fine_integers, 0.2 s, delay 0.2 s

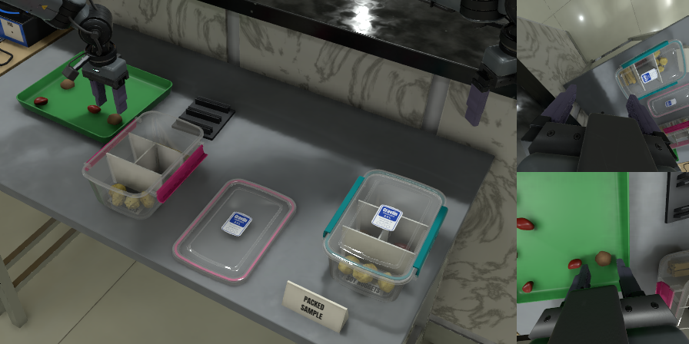R -124 -142 857, 0 1 -100, 75 66 1, 50. L 446 457 1100, 0 0 -100, 0 -100 0, 94. Base. Camera 1132 -232 1778, -68 25 -69, 34 94 1
-12386,-14194,85741,-13000,-28572,-131,4988,44565,45746,110015,-31416,-4,0,9400,0,0,0

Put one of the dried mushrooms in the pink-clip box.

-12304,-14177,82061,-12975,-28498,11,4388,44559,45751,109997,-31416,-3,-1,9400,-11,24,-3
